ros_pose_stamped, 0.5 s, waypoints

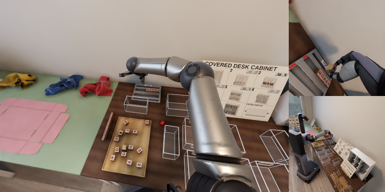R 654 -214 121, -8 -22 -97, 88 -47 3, 9, tips 13 24 104, 13 53 105, 5 37 53, -8 35 47. Base. Head -20 49. Camera 125 -28 612, 62 -22 -76, -34 -94 0
pose: {position: {x: 0.6539, y: -0.2144, z: 0.1208}, orientation: {x: 0.852, y: 0.510, z: -0.091, w: 0.072}}
gripper: {position: 0.0092}
thumb: {thumb_x: 0.0127, thumb_y: 0.0236, thumb_z: 0.1042}
index: {index_x: 0.0132, index_y: 0.0533, index_z: 0.1051}
middle: {middle_x: 0.0053, middle_y: 0.0375, middle_z: 0.0532}
ring: {ring_x: -0.0084, ring_y: 0.0353, ring_z: 0.0471}
base: {forward: 0.0000, left: 0.0000, turn_left: 0.000}
head: {pan: -0.349, tilt: 0.856}

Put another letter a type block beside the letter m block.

pose: {position: {x: 0.6622, y: -0.2166, z: 0.0469}, orientation: {x: 0.851, y: 0.512, z: -0.088, w: 0.075}}
gripper: {position: 0.0000}
thumb: {thumb_x: 0.0147, thumb_y: 0.0346, thumb_z: 0.1012}
index: {index_x: 0.0146, index_y: 0.0430, index_z: 0.1020}
ring: {ring_x: -0.0084, ring_y: 0.0353, ring_z: 0.0470}
base: {forward: 0.0000, left: 0.0001, turn_left: 0.000}
head: {pan: -0.346, tilt: 0.855}
